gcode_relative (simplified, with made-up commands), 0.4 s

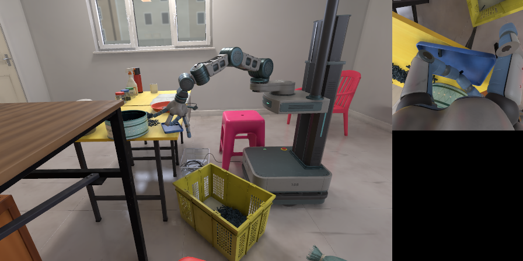R 744 286 633, 36 -15 -92, 39 92 0, 0, tips 0 -9 128, 111 0 148, 0 10 127, -116 0 145. Camera 572 1282 997, 4 -93 -36, -100 -3 -3

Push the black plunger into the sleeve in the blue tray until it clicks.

G91 G1 X14.4 Y-34.0 Z-4.5 A-0.9 B-1.2 C24.2 S0.0
M100 (thumb) 0.0 1.0 -1.3
M100 (index) -5.4 0.0 3.3
M100 (middle) 0.0 -1.1 -1.5
M100 (ring) 3.4 0.0 3.5
